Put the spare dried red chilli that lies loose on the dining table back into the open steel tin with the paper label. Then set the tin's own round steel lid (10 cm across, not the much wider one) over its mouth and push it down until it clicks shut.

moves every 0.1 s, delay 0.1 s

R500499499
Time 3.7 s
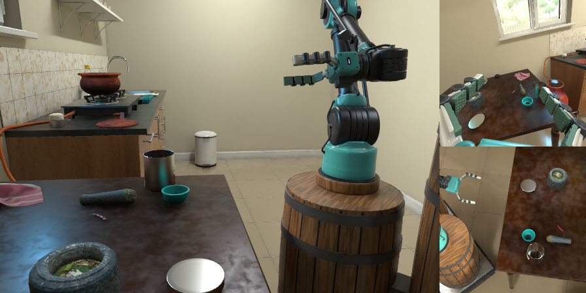C514 R543504464400507499502541591116

R494503499500500499500
R484508498500501497500
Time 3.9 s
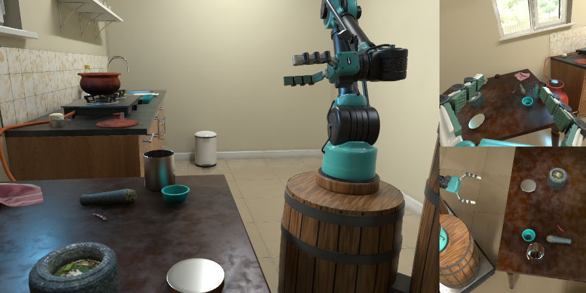C514 R543505464400507499502541591116

R473514496501502494500
R462519494501502491500
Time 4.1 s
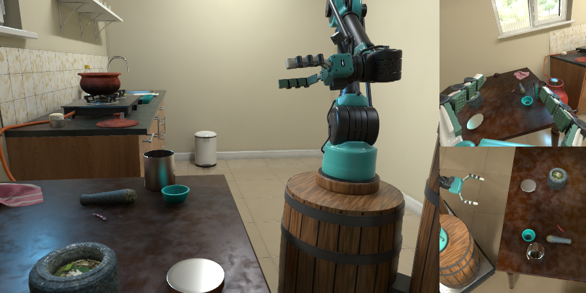C514 R538507463401510500504541591116

R456523494500502490500
R455525494500503489483
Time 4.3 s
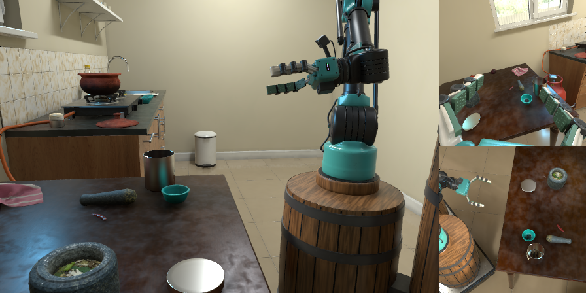C514 R526513462402519503510539591116

R454525493501503488500
R454525493501503488466
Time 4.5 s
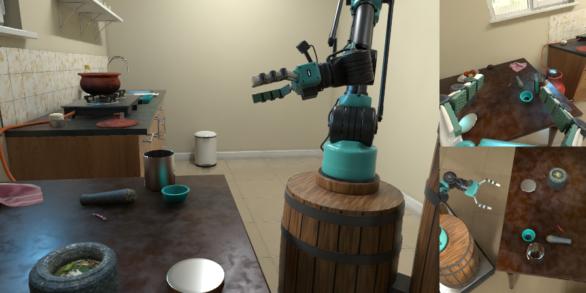C514 R516519461404527505516538591116

R454526493500503488500
R454526493500503488460
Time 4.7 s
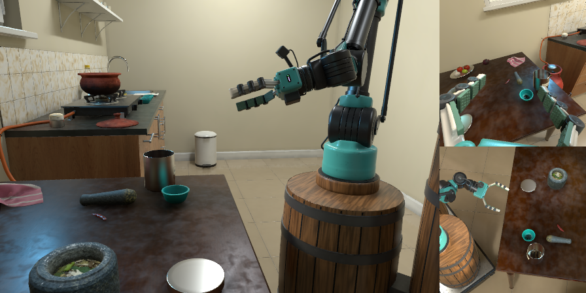C514 R508524460406533507520536591105

R454526492501503487467
R455526492501503487464
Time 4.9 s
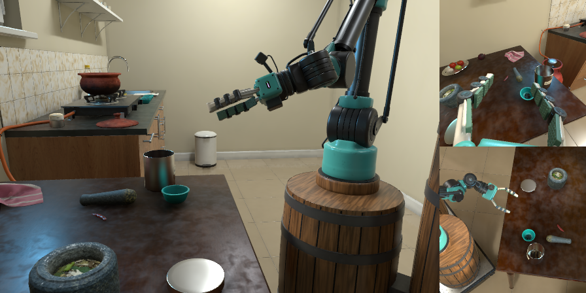C514 R497530458409541510525534591077

R455526492500503487500
R455525492500503487477
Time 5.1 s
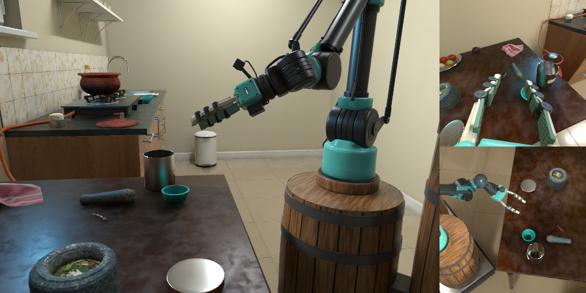C514 R487536456414550512530531590050

R454525491501503486500
R454525491501503486500
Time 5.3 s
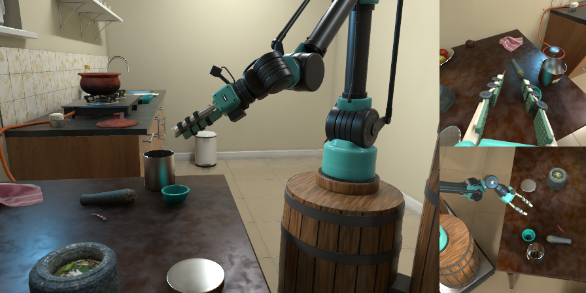C514 R477542455420558514536527589038

R455525491500504486500
R455524491500504486500
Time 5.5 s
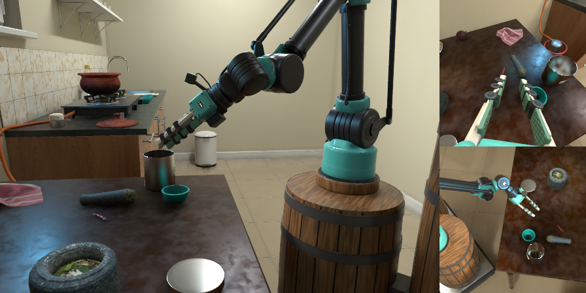C514 R466548453427566517541523588032

R455523490501504485500
R456523489501504485500
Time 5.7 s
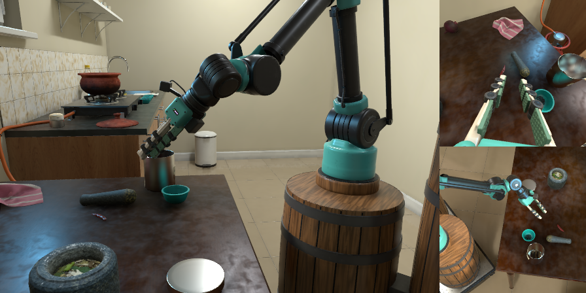C514 R456554451435574519546517587032

R457525489500503485500
R458527490500503485500
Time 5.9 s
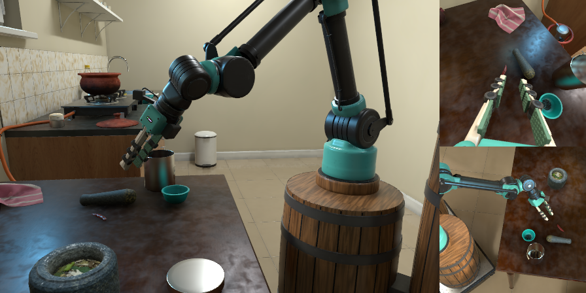C514 R446559448445581522550511586032

R464528493501503488500
R471529495500503491500
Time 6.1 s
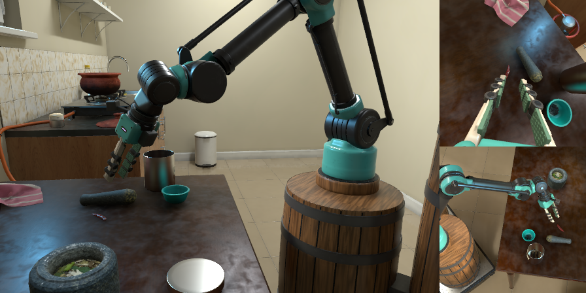C514 R436566446456587523553505585032

R480526498500502494500
R489521500500501497500
